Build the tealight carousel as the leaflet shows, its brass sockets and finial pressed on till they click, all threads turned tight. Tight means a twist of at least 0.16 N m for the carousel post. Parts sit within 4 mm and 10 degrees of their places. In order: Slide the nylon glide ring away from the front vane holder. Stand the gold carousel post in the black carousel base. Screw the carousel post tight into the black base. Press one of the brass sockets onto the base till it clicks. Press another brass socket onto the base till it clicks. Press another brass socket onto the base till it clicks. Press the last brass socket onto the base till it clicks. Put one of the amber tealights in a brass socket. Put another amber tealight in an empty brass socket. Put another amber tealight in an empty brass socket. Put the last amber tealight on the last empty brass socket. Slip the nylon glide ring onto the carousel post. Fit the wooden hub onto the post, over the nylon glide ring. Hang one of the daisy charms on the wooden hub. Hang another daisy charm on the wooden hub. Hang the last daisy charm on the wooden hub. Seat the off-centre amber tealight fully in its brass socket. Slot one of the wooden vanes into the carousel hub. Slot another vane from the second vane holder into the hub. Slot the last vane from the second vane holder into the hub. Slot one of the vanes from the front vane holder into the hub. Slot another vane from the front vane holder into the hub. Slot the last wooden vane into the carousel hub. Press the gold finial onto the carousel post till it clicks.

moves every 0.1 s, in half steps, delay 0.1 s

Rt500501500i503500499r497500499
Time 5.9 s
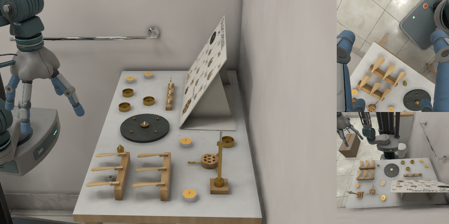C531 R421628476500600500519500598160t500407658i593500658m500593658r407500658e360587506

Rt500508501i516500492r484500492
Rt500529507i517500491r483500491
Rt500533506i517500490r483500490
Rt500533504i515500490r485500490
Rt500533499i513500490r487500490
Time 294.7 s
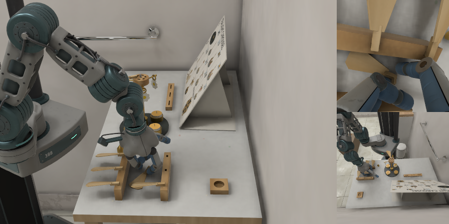C531 R478694498508598518556481581069t500528621i520500657m500617644r481500657e421581486

R512500506494482494500
R506500504496488496500
hold
Rr499500500
Rr498500500
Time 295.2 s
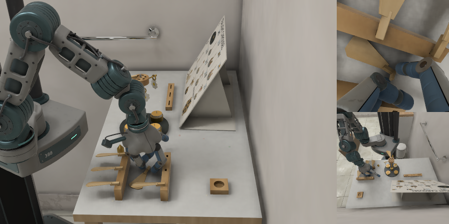C531 R480694499510598515545483588069t500528621i520500657m500617644r481500657e422581488

hold
Ri493500500r507500500
hold
Ri493500500
Ri493500500
Ri493500499
Ri493500499r502500500
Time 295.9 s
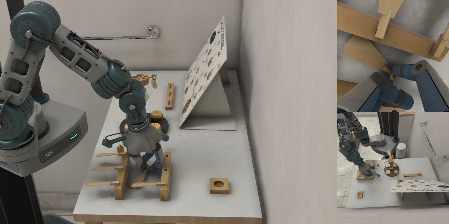C531 R481694499510598515545483588069t500528621i513500658m500617644r487500657e422581488

Ri493500499r504500499
Ri492500498r505500499
Ri492500497
Ri492500496
Ri495500496
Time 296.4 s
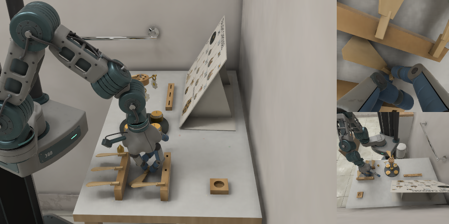C531 R480694499509598515545483588069t500528621i509500659m500617644r486500659e422581488

Ri499500498
R500502500i502500499
Ri502500499
R498494502i501500498
R498484502i498500498
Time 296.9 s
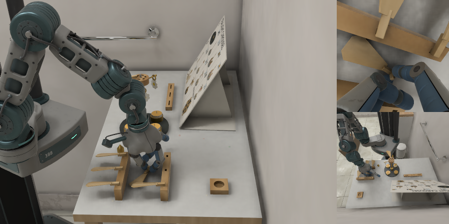C531 R481694499510598515545483588069t500528621i512500658m500617644r487500659e422581488

R500470500
R500462500
R500458500
R500458500
R502458500
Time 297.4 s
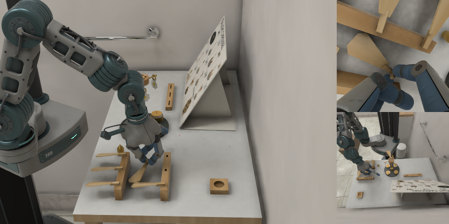C531 R480687500510598515545483588069t500528621i513500657m500617644r489500658e417578488

R502462500
R500476500
hold
hold
hold
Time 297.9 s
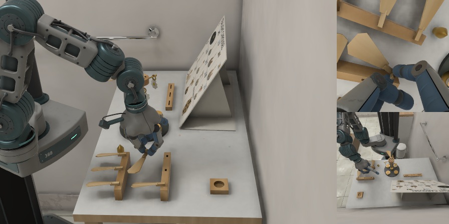C531 R480679499510598515545483588069t500528621i513500657m500617644r489500658e413577488

hold
R506492500500510500500
R514482498500518502500
R518474498502524502500
R520472498502526502500
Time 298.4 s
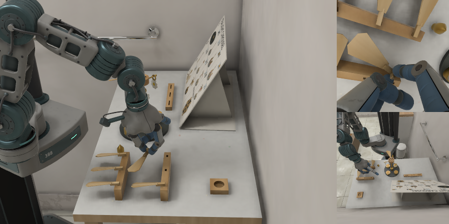C531 R482677499510599514550483585069t500528621i513500657m500617644r489500658e413577488

R520476496502526502500
R522480498500526502500
R524488498500528502500
R528496499500526500500
R528500499500526500500
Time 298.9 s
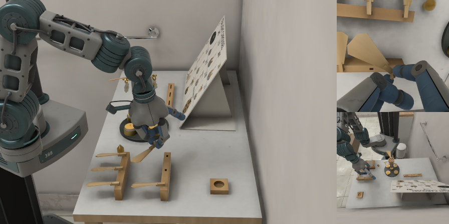C531 R487672499512599512570483570069t500528621i513500657m500617644r489500658e415576489

R530500499498526500500
R528500499498528500500e518510502
R530500499500526500500
R528500497500526500500
R530500499500526500500
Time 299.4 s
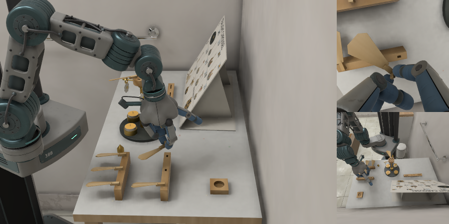C531 R495672498514599509585484551069t500528621i513500657m500617644r489500658e420578490

R530500499500526498500
R528498499500526498500
R528500497500528498500
R530500499498528498500
R530500499500526498500
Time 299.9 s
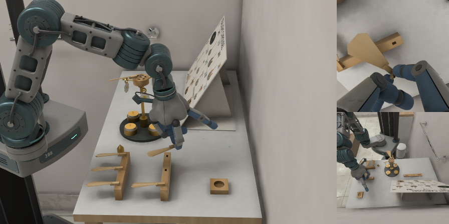C531 R503672498516599505594483529069t500528621i513500657m500617644r489500658e426579491

R530500499500526498500
R540504499500526496500
R548506499500524492500
R554510497500524490500
R552512497500522486500
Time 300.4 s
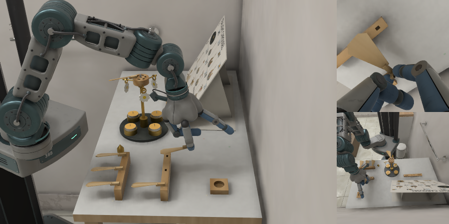C531 R513672497520598501598480506069t500528621i513500657m500617644r489500658e433581493

R532516499498514480500
R510518500499506474500
R494518500499502472500
R490520500499500472500
R488522502499498472500
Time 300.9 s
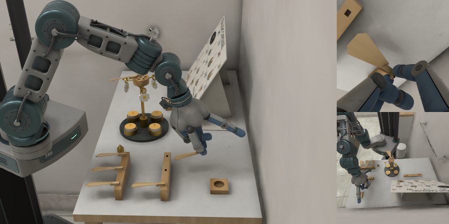C531 R520677497537593498593463495069t500528621i513500657m500617644r489500658e433582494

R486520500499498472500
R488516500500500476500
R492512500500500482500
R496508500
hold
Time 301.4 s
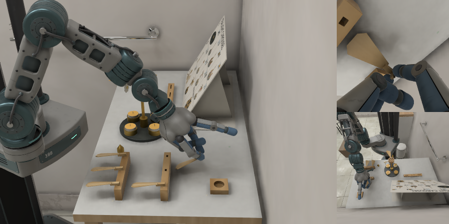C531 R518681497556583497583444495069t500528621i513500657m500617644r489500658e427581494

hold
hold
R490500502
R480502502
R476498502
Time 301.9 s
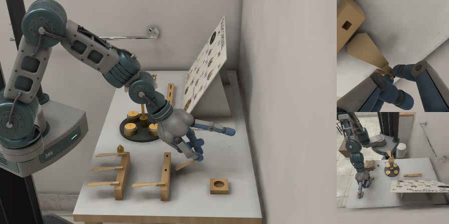C531 R517682497557582498582443496069t500528621i513500657m500617644r489500658e426581494

R478492502500500504500
R482486502500500510500
R484480502500500512500
R484478502500500512500
R484478502500500512500
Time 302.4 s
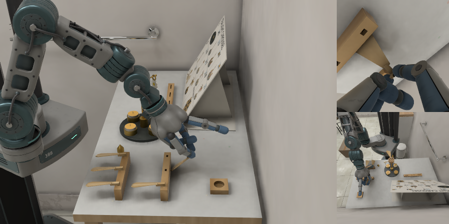C531 R511679497552585497585448496069t500528621i513500657m500617644r489500658e421579493

R482480500500500512500
R482482500502500512500
R480484500502500512500
R478486502500500512500
R474492503500500514500
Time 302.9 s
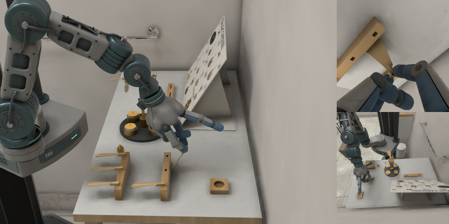C531 R506674497543590498590457495069t500528621i513500657m500617644r489500658e417577493

R472496503502500516500
R470500501502500516500
R468500501500500516500
R468502501500500514500
R468502501500500512500
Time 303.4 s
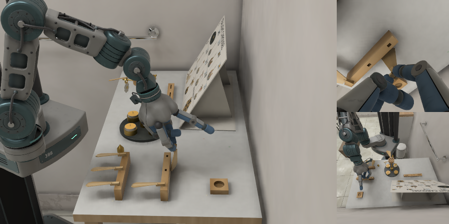C531 R498673498530595498595470495069t500528621i513500657m500617644r489500658e415576493

R468502499502500510500
R468500501502500510500
R468502501500500508500
R468502501500500508500
R466502501500500508500
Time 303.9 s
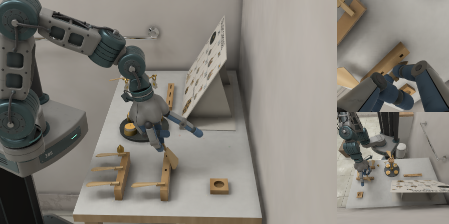C531 R489674498523597499597477495069t500528621i513500657m500617644r489500658e412575492

R468498501500500508500
R478488502500500506500
R488476500
R496464500
R500462500
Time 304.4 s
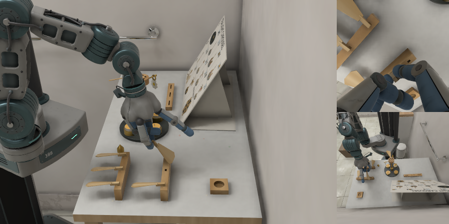C531 R483670498518598499598482495069t500528621i513500657m500617644r489500658e408574492

R500476500
R500492500
hold
hold
R506500500502510502500
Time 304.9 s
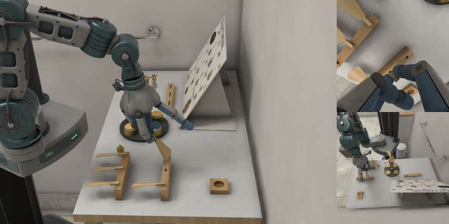C531 R483666498518598499598482495069t500528621i513500657m500617644r489500658e405574491

R514500500502520502500
R518500500500526504500
R518500498500530504500
R518500498500532502500
R520500498500532502500
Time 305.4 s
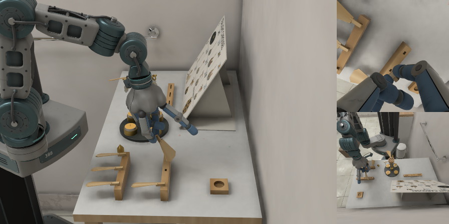C531 R487666498514599496596485475069t500528621i513500657m500617644r489500658e410574493

R520500498500530502500
R520500498500530502500
R518500498498530502500
R518500500498530502500
R518500500498532502500
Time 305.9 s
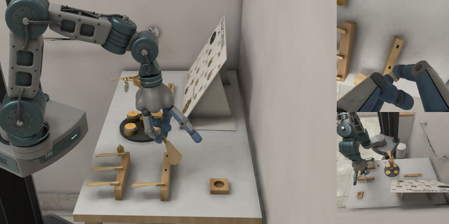C531 R492666498511599492585487449069t500528621i513500657m500617644r489500658e417575495

R520500498498532500500
R520500498498532500500e526510505
R520500500498530500500
R518500498498530500500
R518500500498530500500
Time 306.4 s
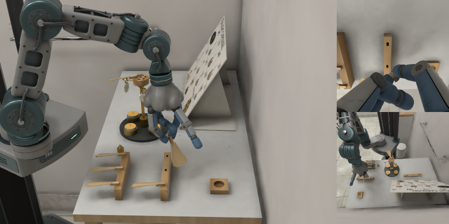C531 R496666497507599488567486427069t500528621i513500657m500617644r489500658e424577497

R520502498498530500500
R518502498498530500500
R518504498496532500500
R520504500496532500500
R520506498496530500500
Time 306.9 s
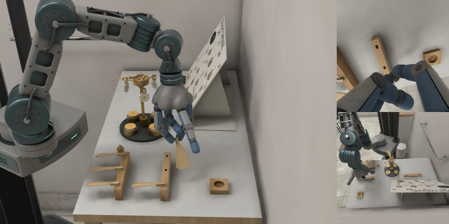C531 R501667497503599484544485411069t500528621i513500657m500617644r489500658e432579500

R520504498496530498500
R518504498494530498500
R518504500494530498500
R520504500494530498500
R520504498496530498500
